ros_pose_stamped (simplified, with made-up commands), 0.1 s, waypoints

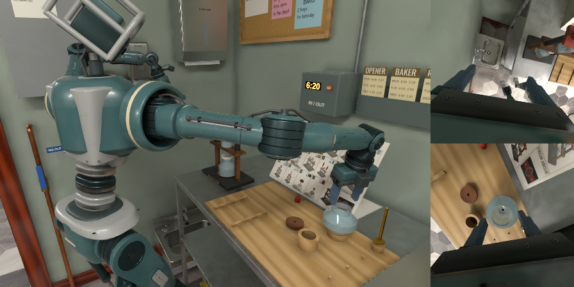R 379 -629 146, 14 16 -98, 77 -64 0, 67. L 511 226 348, 24 -19 -95, -40 -91 8, 110. Base. Camera -385 -722 566, 76 56 -33, 59 -81 -2
right_pose: {position: {x: 0.3786, y: -0.6290, z: 0.1465}, orientation: {x: -0.901, y: -0.420, z: -0.097, w: 0.043}}
right_gripper: {position: 0.0669}
left_pose: {position: {x: 0.5109, y: 0.2262, z: 0.3479}, orientation: {x: 0.969, y: -0.195, z: 0.137, w: 0.071}}
left_gripper: {position: 0.1100}
base: {forward: 0.0000, left: 0.0000, turn_left: 0.000}

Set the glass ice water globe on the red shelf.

right_pose: {position: {x: 0.3760, y: -0.6278, z: 0.1212}, orientation: {x: -0.899, y: -0.424, z: -0.098, w: 0.043}}
left_pose: {position: {x: 0.5109, y: 0.2263, z: 0.3483}, orientation: {x: 0.969, y: -0.192, z: 0.137, w: 0.075}}
base: {forward: 0.0003, left: 0.0002, turn_left: 0.000}
